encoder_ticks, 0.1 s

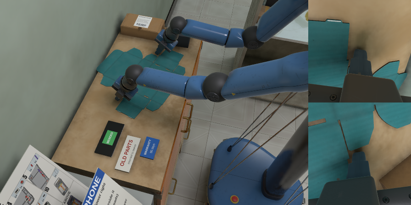R joints 0 19 77 -7 -71 -74, 645 -240 15, 42 -11 -90, 87 -24 43, 0. L joints -10 42 39 3 -55 84, 737 86 15, 42 -12 -90, 87 -24 43, 0. Torso joints 786. Base. Camera 379 818 1040, 16 -58 -80, -96 -27 1
2047,2266,2920,1968,1237,1211,0,1930,2521,2492,2079,1419,3000,0,786,0,0,2048

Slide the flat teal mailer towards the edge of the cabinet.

2044,2258,2933,1969,1227,1212,0,1931,2502,2527,2079,1398,2999,0,785,0,0,2048
